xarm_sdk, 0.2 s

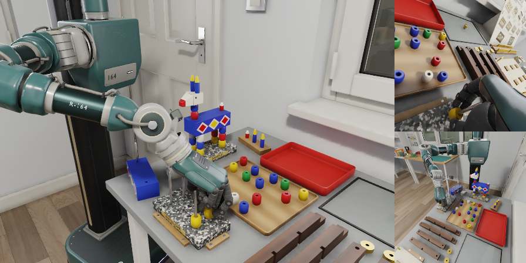R 598 -201 51, 0 1 -100, 91 41 1, 16, tips 15 31 124, 24 61 125, 6 62 125, -10 43 56, -22 42 51. Camera 876 -628 457, -53 74 -41, 82 58 -1
arm.set_servo_cartesian([597.8, -201.2, 51.0, 179.6, -0.4, 114.1])
arm.set_gripper_position(145)
arm.move_thumb(14.9, 30.5, 124.4)
arm.move_index(23.9, 61.5, 124.7)
arm.move_middle(5.7, 62.3, 125.4)
arm.move_ring(-10.0, 43.3, 55.6)
arm.move_little(-21.9, 41.9, 50.7)

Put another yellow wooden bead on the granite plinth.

arm.set_servo_cartesian([597.7, -201.4, 46.3, 179.5, -0.4, 114.0])
arm.set_gripper_position(170)
arm.move_thumb(14.9, 28.5, 124.4)
arm.move_index(23.8, 63.5, 124.7)
arm.move_middle(5.7, 64.3, 125.4)
arm.move_ring(-10.4, 42.9, 55.6)
arm.move_little(-21.4, 41.6, 50.9)
